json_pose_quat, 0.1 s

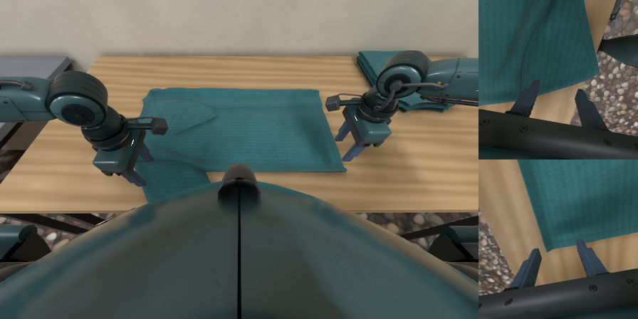R 392 -282 881, -1 0 -100, 100 0 -1, 57. L 316 230 892, 0 0 -100, -100 0 0, 57. Base. Head 0 57. Camera 99 0 1277, 54 0 -84, 0 -100 0
{"right": {"position": [0.392, -0.282, 0.881], "rotation": [0.003, -0.705, -0.709, 0.003], "gripper": 0.057}, "left": {"position": [0.316, 0.230, 0.892], "rotation": [0.000, -0.708, 0.706, -0.001], "gripper": 0.057}, "base": [0.000, 0.000, 0.000], "head": [0.000, 1.001]}

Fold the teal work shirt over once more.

{"right": {"position": [0.388, -0.281, 0.880], "rotation": [0.004, -0.705, -0.709, 0.004]}, "left": {"position": [0.310, 0.228, 0.892], "rotation": [-0.001, -0.707, 0.707, 0.000]}, "head": [0.001, 0.998]}
